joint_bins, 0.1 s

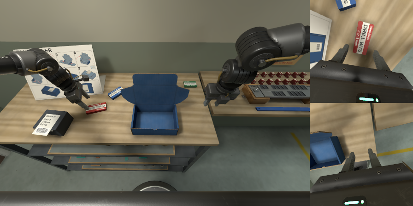R joints 115 36 -121 125 -65 -2 -5, 478 -252 188, 18 0 -98, -1 -100 0, 40. L joints 98 46 -124 83 -52 15 -124, 573 383 77, 6 -20 -98, -96 -28 0, 73. Torso joints 812. Base. Head 0 52. Camera 125 0 640, 62 0 -79, 0 -100 0

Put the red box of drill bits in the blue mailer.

128 128 128 128 128 128 128 92 123 126 128 125 132 126 128 170 128 128 128 128 128 128
